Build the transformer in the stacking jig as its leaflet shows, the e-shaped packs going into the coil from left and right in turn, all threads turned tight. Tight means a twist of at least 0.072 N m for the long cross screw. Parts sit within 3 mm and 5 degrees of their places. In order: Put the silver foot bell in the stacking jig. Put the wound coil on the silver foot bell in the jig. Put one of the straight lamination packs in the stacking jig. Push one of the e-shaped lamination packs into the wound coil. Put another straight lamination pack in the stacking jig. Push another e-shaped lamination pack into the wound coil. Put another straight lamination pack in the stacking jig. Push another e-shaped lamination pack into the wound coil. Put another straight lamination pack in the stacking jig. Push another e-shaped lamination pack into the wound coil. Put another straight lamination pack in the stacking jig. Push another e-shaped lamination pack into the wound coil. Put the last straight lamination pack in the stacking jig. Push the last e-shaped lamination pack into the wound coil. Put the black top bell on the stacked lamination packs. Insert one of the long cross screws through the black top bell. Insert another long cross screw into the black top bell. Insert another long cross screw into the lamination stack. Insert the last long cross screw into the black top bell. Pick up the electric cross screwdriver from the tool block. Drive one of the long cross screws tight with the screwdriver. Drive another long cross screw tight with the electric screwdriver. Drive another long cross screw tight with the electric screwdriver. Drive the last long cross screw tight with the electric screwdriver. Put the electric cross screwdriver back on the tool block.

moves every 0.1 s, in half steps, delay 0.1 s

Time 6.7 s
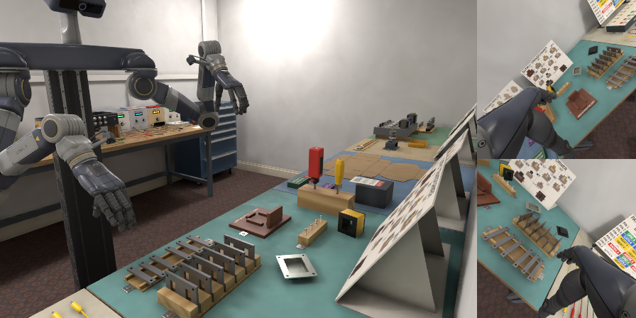C514 R428582416500600500588500453096t515488623i521606624m504606625r487607622l472604602e338570438 L492532524500600500434500575096t515512623i521394624m504394625r487393622l472396602e468544586

B557502529
B555502527
B552502526
B549502524
B544502522
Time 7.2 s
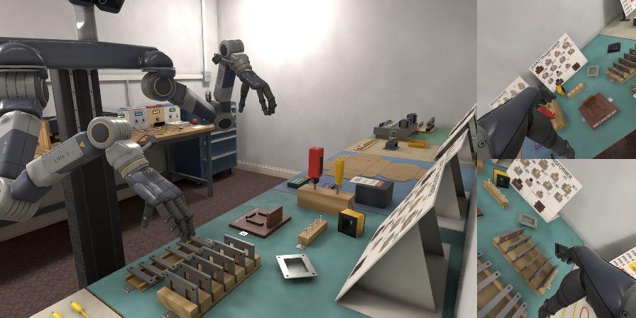C514 R462582402500600500593500462096t515488623i521606624m504606625r487607622l472604602e370570415 L515532517500600500426500567096t515512623i521394624m504394625r487393622l472396602e484544576

B539501519
B533501517
B527501514
B520501510
B512500506
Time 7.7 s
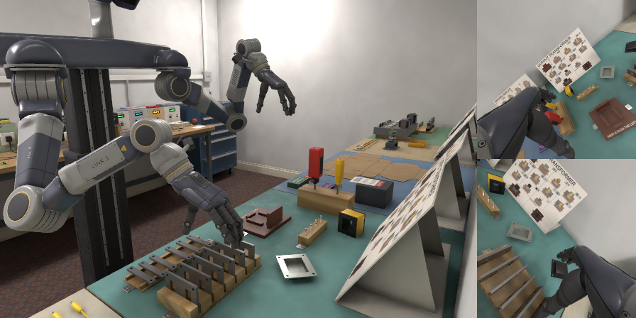C514 R486582396500600500595500469096t515488623i521606624m504606625r487607622l472604602e393570402 L530532513500600500422500562096t515512623i521394624m504394625r487393622l472396602e495544570

B505500502
hold
hold
hold
hold
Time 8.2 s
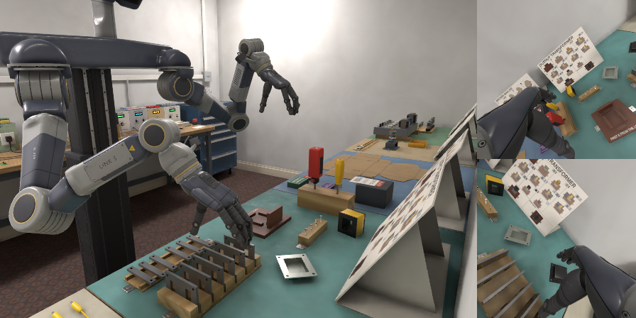C514 R489582395500600500595500470096t515488623i521606624m504606625r487607622l472604602e396570400 L531531513500600500421500561096t515512623i521394624m504394625r487393622l472396602e496544569

hold
Rr500499500
Ri501500500m501500500r500482501l500495503
Ri502500500r501452490l503467506
Ri502500500m502500500r502438461l507440489
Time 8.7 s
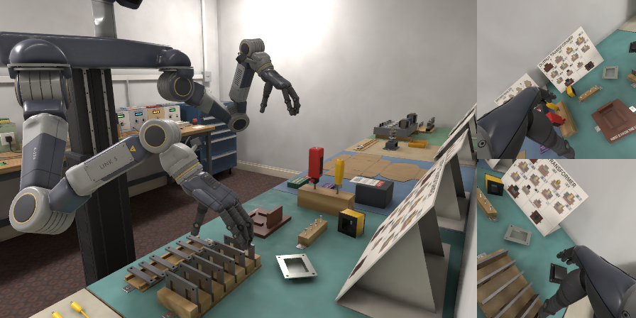C514 R489582395500600500595500470096t515488623i521606624m504606625r487601622l472603603e396570400 L532532513500600500421500561096t515512623i521394624m504394625r487393622l472396602e497544569

Rr502458450l507444459
Rr501485463l502473455
Rr501499482l501496474
Rl500501493
R499500502r500500495l501500498
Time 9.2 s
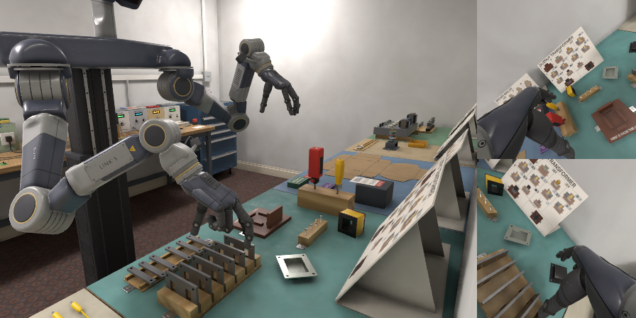C514 R489582395500600500595500470096t515488623i523606624m506606625r490540569l478539564e396570400 L532532513500600500421500561096t515512623i521394624m504394625r487393622l472396602e497544569

R516504512500494500500r500500498
R539510525500488500500l501500498
R565518538500480497500l500500498
R583526549500476497500
R594526555500474497500
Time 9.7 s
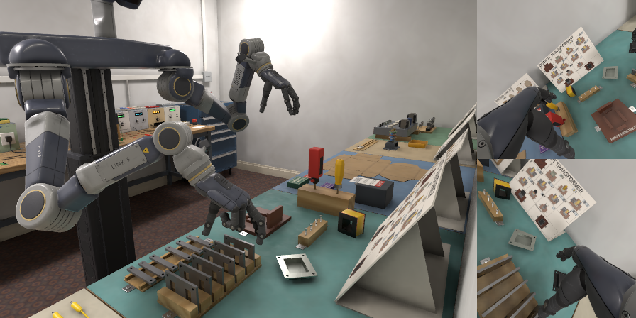C514 R498585400500600500598500478096t515488623i523606624m506606625r490540567l479539561e402568399 L532532513500600500421500561096t515512623i521394624m504394625r487393622l472396602e497544569

R597526558500472497500l500500499
R595528556500472497500
R594532555501472496500e575460518
R580546547501478496500
R563562536501486496500
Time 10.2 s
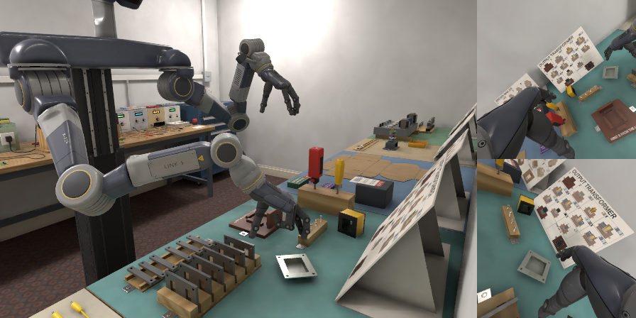C514 R524593415501600500600499504096t515488623i523606624m506606625r490540567l479539560e422558402 L532532513500600500421500561096t515512623i521394624m504394625r487393622l472396602e497544569

R540560523500492497500
R517546511
R505528504
R499512502
hold
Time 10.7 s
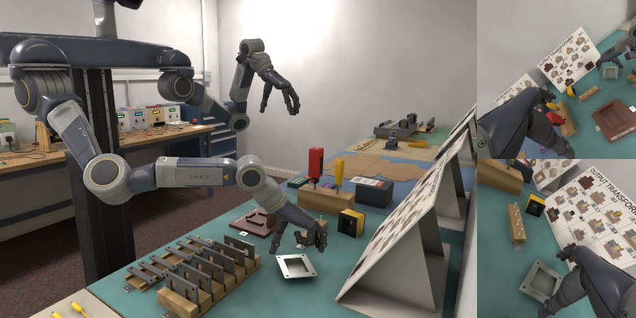C514 R534607421502600500599498511096t515488623i523606624m506606625r490540567l479539560e430556409 L532532513500600500421500561096t515512623i521394624m504394625r487393622l472396602e497544569

hold
R498524499
R500548497501502498500
R498556499
R497550500
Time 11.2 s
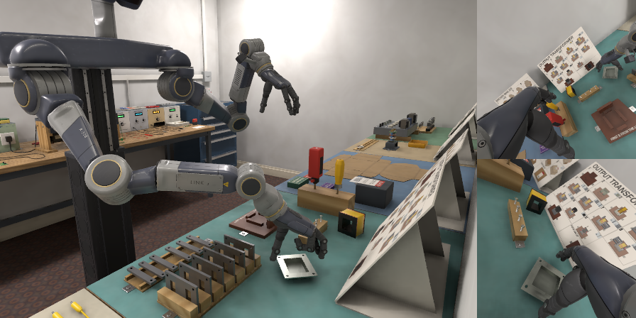C514 R535612420502600500599498510096t515488623i523606624m506606625r490540567l479539560e430557410 L532532513500600500421500561096t515512623i521394624m504394625r487393622l472396602e497544569

R497540500
R497528500
R496516499498500499500
hold
Rt500503501
